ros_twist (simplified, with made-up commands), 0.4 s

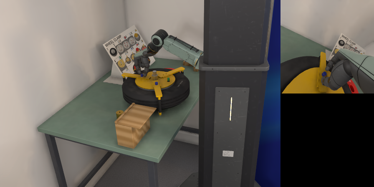R 262 457 903, 3 5 -100, 60 80 5, 12, tips 20 34 148, 21 79 150, 8 52 88, -13 48 79. Base. Camera -1329 93 1647, 86 21 -47, 19 -98 -8

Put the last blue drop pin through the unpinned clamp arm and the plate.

twist: {linear: {x: 0.014, y: 0.004, z: 0.042}, angular: {x: 0.00, y: 0.00, z: 0.00}}
gripper: {position: 0.014}
thumb: {thumb_x: 0.000, thumb_y: -0.003, thumb_z: 0.000}
index: {index_x: 0.000, index_y: 0.000, index_z: 0.000}
middle: {middle_x: 0.000, middle_y: 0.001, middle_z: 0.002}
ring: {ring_x: 0.000, ring_y: 0.000, ring_z: 0.000}
cmd_vel: {linear: {x: 0.000, y: 0.000}, angular: {z: 0.000}}
